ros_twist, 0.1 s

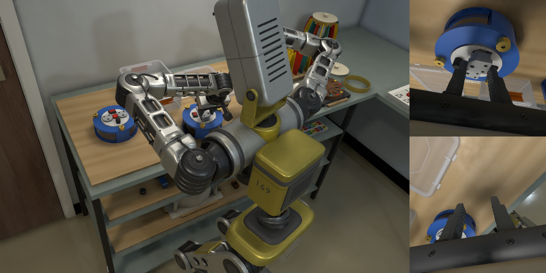R 370 -311 985, 0 0 -100, -80 -60 0, 42. L 350 -107 925, 44 -17 -88, 36 93 0, 33. Base. Camera -357 618 1705, 52 -54 -66, -67 -74 7

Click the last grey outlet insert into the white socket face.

right_twist: {linear: {x: 0.000, y: 0.000, z: 0.000}, angular: {x: 0.00, y: 0.00, z: 0.00}}
right_gripper: {position: 0.043}
left_twist: {linear: {x: 0.001, y: 0.000, z: -0.019}, angular: {x: 0.05, y: 0.04, z: 0.04}}
left_gripper: {position: 0.023}
cmd_vel: {linear: {x: 0.000, y: 0.000}, angular: {z: 0.00}}
